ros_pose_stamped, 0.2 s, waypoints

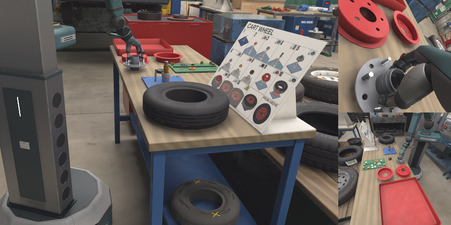R 459 -253 856, -4 -7 -100, 89 -46 0, 51, tips 15 14 125, 24 79 126, 6 80 126. Base. Camera -1130 -848 1261, 90 22 -39, 26 -97 5
pose: {position: {x: 0.4587, y: -0.2532, z: 0.8558}, orientation: {x: 0.853, y: 0.520, z: -0.037, w: 0.021}}
gripper: {position: 0.0506}
thumb: {thumb_x: 0.0151, thumb_y: 0.0141, thumb_z: 0.1246}
index: {index_x: 0.0242, index_y: 0.0794, index_z: 0.1257}
middle: {middle_x: 0.0062, middle_y: 0.0800, middle_z: 0.1255}
base: {forward: 0.0000, left: 0.0000, turn_left: 0.000}

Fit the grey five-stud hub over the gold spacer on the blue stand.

pose: {position: {x: 0.4588, y: -0.2533, z: 0.8527}, orientation: {x: 0.853, y: 0.520, z: -0.036, w: 0.022}}
gripper: {position: 0.0508}
thumb: {thumb_x: 0.0152, thumb_y: 0.0137, thumb_z: 0.1246}
index: {index_x: 0.0242, index_y: 0.0796, index_z: 0.1257}
middle: {middle_x: 0.0061, middle_y: 0.0801, middle_z: 0.1255}
